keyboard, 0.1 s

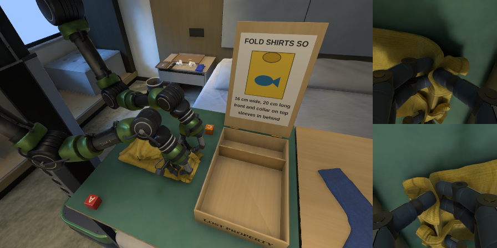R -63 569 386, 6 99 9, -87 1 49, 0, tips 0 -6 142, 12 9 145, -12 10 145. L -18 568 481, -3 99 -10, 93 -1 -36, 0, tips 0 6 141, 12 -10 145, -12 -9 145. Base. Camera 607, -5 66 75, 100 7 0

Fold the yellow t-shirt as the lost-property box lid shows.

R> a3 r5 w2 L> a4 r4 w2
